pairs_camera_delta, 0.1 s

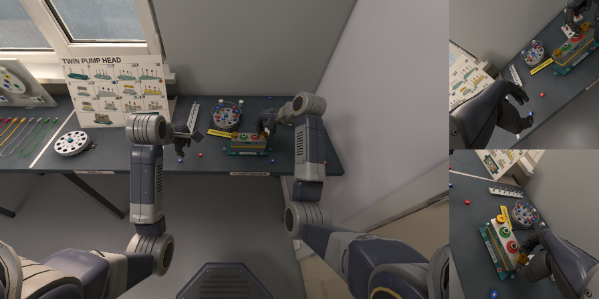R 156 -60 723, 0 62 79, -52 -67 53, 24, tips 15 27 124, 24 66 126, 6 67 125, -10 40 62, -22 41 55. L -140 -2 639, -1 62 78, -14 78 -62, 31, tips 15 -24 124, 24 -70 125, 6 -70 125, -10 -40 66, -22 -39 59. Base. Head 0 52. Camera 636, 0 -61 -79

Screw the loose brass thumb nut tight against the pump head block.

R: position x=+0 y=+0 z=+0 rotation rx=-0.1 ry=-11.9 rz=-14.9 grip=-7 thumb thumb_x=+0 thumb_y=+3 thumb_z=+0 index index_x=-1 index_y=-5 index_z=+0 middle middle_x=+0 middle_y=-5 middle_z=+0 ring ring_x=+0 ring_y=+0 ring_z=+4 little little_x=+1 little_y=-1 little_z=+5 | L: position x=+0 y=+0 z=+0 grip=+1 thumb thumb_x=+0 thumb_y=+0 thumb_z=+0 index index_x=+0 index_y=+0 index_z=+0 middle middle_x=+0 middle_y=+0 middle_z=+0 ring ring_x=-1 ring_y=+1 ring_z=+0 little little_x=+0 little_y=+0 little_z=+0 | base forward=+0 left=+0 turn_left=+0.0
